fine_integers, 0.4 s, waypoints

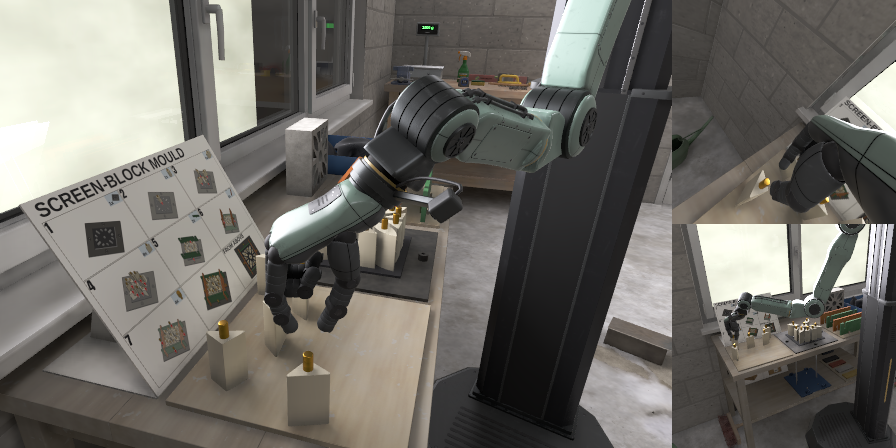R 657 -200 158, 1 -3 -100, 62 -78 3, 10, tips 20 36 148, 21 77 150, 8 52 89, -13 48 79. Base. Camera 1012 54 466, -78 -48 -40, -53 84 2
65746,-20022,15840,29342,10205,51,958,1952,3579,14842,2073,7658,15000,832,5236,8933,-1338,4847,7948,0,0,0

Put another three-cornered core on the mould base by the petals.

66136,-19863,15829,29353,10202,77,982,1887,3566,14844,2123,7669,14990,826,5279,8863,-1337,4847,7937,57,6,6
